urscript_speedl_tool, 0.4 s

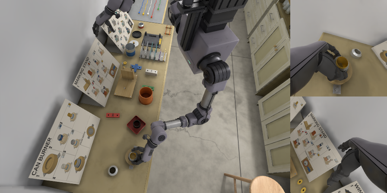R -259 761 903, 0 100 0, -95 0 -31, 96, tips 15 -12 123, 26 105 124, 5 106 125, -16 106 122, -40 102 103. L -51 1065 157, -77 64 1, -9 -13 99, 36, tips 19 -12 125, 24 -80 126, 5 -45 63, -12 -43 55, -28 -40 51. Base. Camera 1108, 1 88 48, 100 -2 0

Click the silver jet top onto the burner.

speedl(in_tool([0.000, 0.000, 0.000, 0.00, 0.00, 0.00]), a=5) # right
rq_move(0) # right
set_thumb([0.000, 0.000, 0.000]) # right
set_index([0.000, 0.000, 0.000]) # right
set_middle([0.000, 0.000, 0.000]) # right
set_ring([0.000, 0.000, 0.000]) # right
set_little([0.000, 0.000, 0.000]) # right
speedl(in_tool([0.000, 0.000, 0.000, 0.00, 0.00, 0.00]), a=5) # left
rq_move(128) # left
set_thumb([-0.005, 0.016, 0.000]) # left
set_index([0.003, -0.019, 0.000]) # left
set_middle([0.000, 0.004, 0.024]) # left
set_ring([0.000, 0.007, 0.023]) # left
set_little([0.000, 0.006, 0.019]) # left
set_base([0.000, 0.000, 0.000])
